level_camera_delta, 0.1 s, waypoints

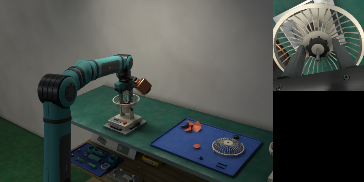R -92 719 1620, 0 100 0, 77 0 64, 52. Camera 863, -2 38 93, 100 5 0

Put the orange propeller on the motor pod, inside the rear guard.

R502447499500499501500
